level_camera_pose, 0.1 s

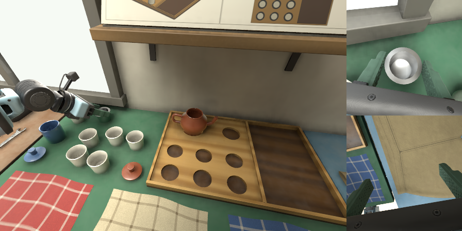R 522 178 48, 0 100 0, 98 0 -20, 110. L -275 375 474, 43 70 57, 80 0 -61, 59. Base. Head 12 40. Camera 1203, 0 64 76, 100 0 0
R630544262500600500598500480110 L431594369543570557580500439059 B500500500 E500500

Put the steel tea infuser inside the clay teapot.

L431591369543570557580500440057
